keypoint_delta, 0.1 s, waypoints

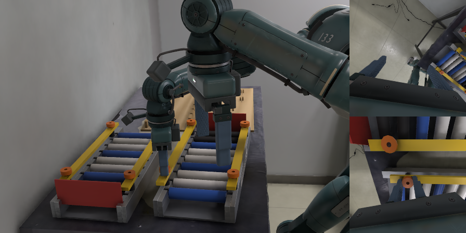R -57 493 965, 0 100 0, -2 0 100, 26. L 44 280 630, 1 100 0, -19 0 98, 110. Base. Camera 590, -2 35 94, 100 6 0

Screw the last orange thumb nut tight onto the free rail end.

R500500500499500489500500511 L500500501 B500500500
